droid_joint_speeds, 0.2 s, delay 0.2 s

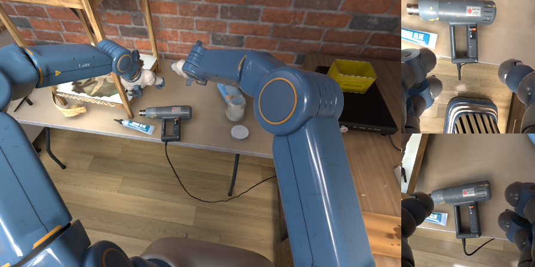R joints -25 62 7 67 112 -24 -11, 682 158 363, 68 28 -68, 7 -94 -32, 59, tips 0 -42 116, 15 40 118, -15 40 118. L joints 41 40 43 91 119 -36 -50, 614 295 336, 50 -8 -86, 20 -96 20, 51, tips 0 38 116, 15 -36 118, -15 -36 118. Torso joints 260. Camera 56 11 847, 60 10 -79, 17 -99 0

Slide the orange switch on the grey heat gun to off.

[0.00, 0.07, 0.04, -0.11, 0.04, -0.06, -0.05, 0.48, 0.000, 0.000, 0.000, 0.000, 0.000, 0.000, 0.000, 0.000, 0.000, 0.01, 0.01, 0.00, -0.01, 0.01, 0.00, -0.02, 0.55, 0.000, 0.000, 0.000, 0.000, 0.000, 0.000, 0.000, 0.000, 0.000, 0.000]
